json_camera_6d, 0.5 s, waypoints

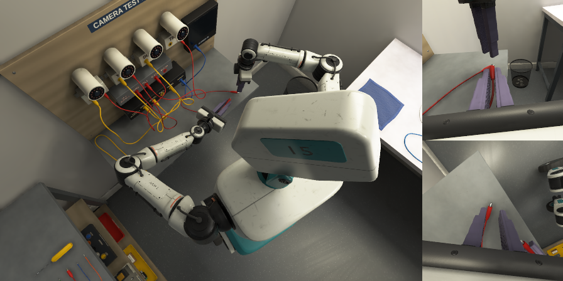R 139 -266 1138, -4 35 94, 3 94 -34, 26. L 75 -179 1099, 53 -60 59, 81 56 -16, 10. Base. Camera 1038, 4 -34 -94
{"right": {"position": [0.139, -0.266, 1.138], "rotation": [0.999, -0.009, 0.049, 0.026, 0.938, -0.345], "gripper": 0.026}, "left": {"position": [0.075, -0.179, 1.099], "rotation": [0.232, -0.572, -0.787, 0.814, 0.557, -0.164], "gripper": 0.010}, "base": [0.000, 0.000, 0.000]}

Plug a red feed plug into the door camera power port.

{"right": {"position": [0.141, -0.252, 1.191], "rotation": [0.994, 0.106, 0.006, -0.098, 0.933, -0.345], "gripper": 0.026}, "left": {"position": [0.076, -0.180, 1.099], "rotation": [0.233, -0.571, -0.787, 0.814, 0.557, -0.163], "gripper": 0.000}, "base": [0.000, 0.000, 0.000]}
